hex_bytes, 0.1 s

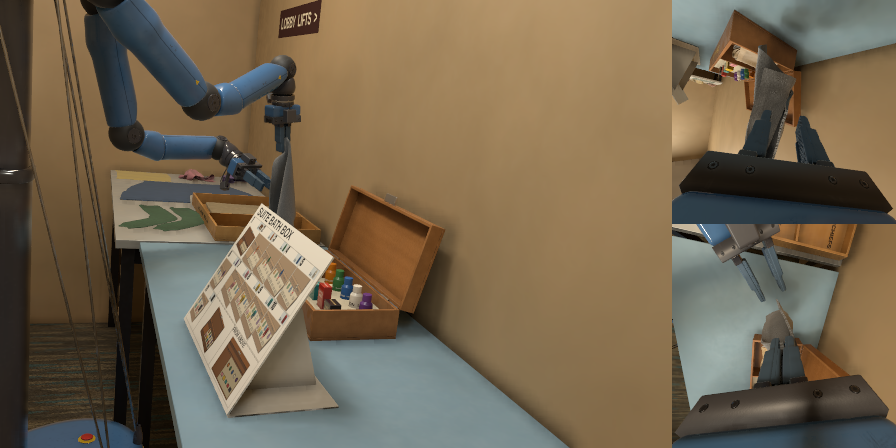R -135 181 1888, 8 99 11, 77 -14 62, 7. L -181 307 1948, 75 37 -55, 59 0 81, 36. Base. Camera 1344, 2 20 98, 99 -11 0

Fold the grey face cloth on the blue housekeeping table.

800800800800800800F4880480683C800800800A5D800800800
